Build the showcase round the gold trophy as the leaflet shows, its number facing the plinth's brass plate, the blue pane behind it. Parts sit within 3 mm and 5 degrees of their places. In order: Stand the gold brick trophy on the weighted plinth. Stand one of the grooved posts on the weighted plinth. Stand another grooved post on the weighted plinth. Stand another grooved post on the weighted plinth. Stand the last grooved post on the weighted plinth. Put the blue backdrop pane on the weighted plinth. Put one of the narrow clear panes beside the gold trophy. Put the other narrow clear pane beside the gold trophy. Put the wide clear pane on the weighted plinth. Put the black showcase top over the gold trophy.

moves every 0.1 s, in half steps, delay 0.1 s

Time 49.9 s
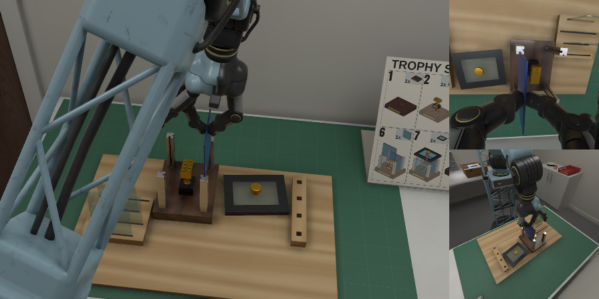C544 R497684455488599501401488508000t500489675i530608671m500508678r470594676e495548361

R500536500
R500552500
R502566499
R502570499
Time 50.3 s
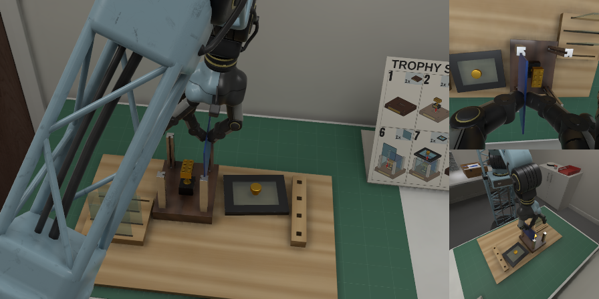C544 R496691455488599500401488508000t500489675i530608671m500508678r470594676e496551364

R501566497
R499556498
R500538500
R500522500
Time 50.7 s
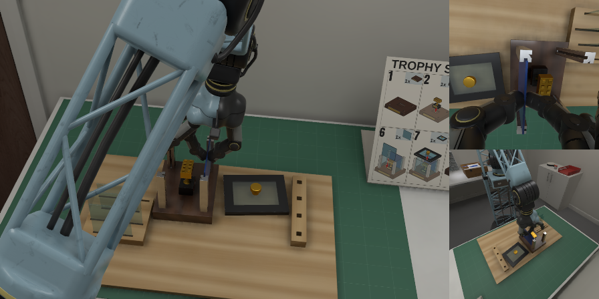C544 R497705455488599500401488508000t500489675i530608671m500508678r470594676e500557370

R502508499
hold
R502502499499500498500
hold
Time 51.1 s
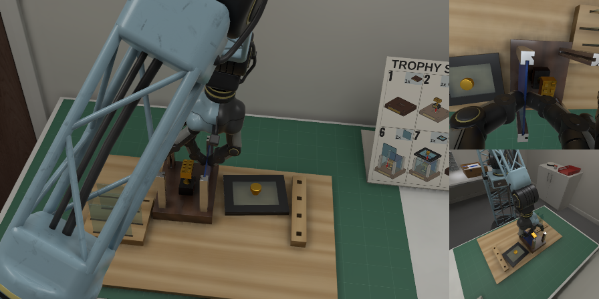C544 R497707455488599501401488508000t500490674i530608671m500509678r470594676e500558371

hold
Rt500519490m500466480
Rt500507497m500488495
R500500500t500499500m500499500
Rm500501500
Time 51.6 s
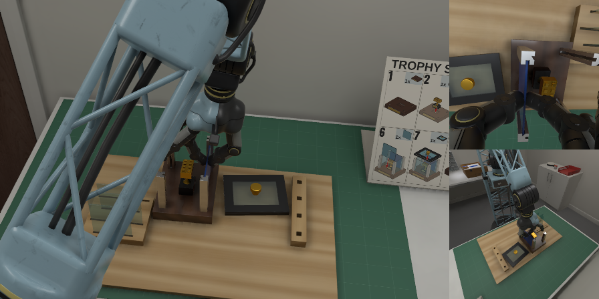C544 R497707455489599500401489508000t500489675i530608671m500509678r470594676e500558371

R500498500
R500492500t500500499m500500499
R499470498t500497500i500502499m500502499r500504498
R497450497500504500500t500493500i500507495m500506499r500512494
R483440494500518500500t500492501m500506500r500516491
